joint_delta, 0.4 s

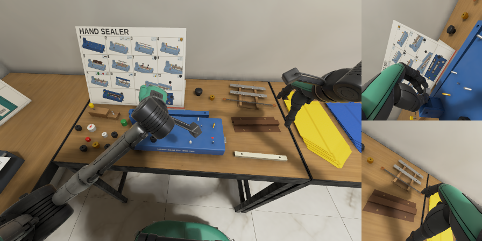R joints 40 71 -33 124 46 -76 55, 500 -292 135, 1 1 -100, 99 -17 1, 96, tips 15 -12 123, 23 106 124, 6 106 125, -10 40 66, -21 39 60. L joints 29 23 -43 129 -21 -100 23, 477 132 125, 27 45 -85, -96 13 -23, 6, tips 15 -35 124, 24 -59 125, 6 -54 125, -10 -43 56, -22 -42 51. Torso joints 213. Base. Head 4 43. Camera 151 5 495, 61 6 -79, 8 -100 -1

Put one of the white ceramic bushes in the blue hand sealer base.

R499501500500501501500500t500500500i500500500r500500500l500500500 L474502480472472533532494t503491497i498510496m500501499r500501500l500500500 B500500500
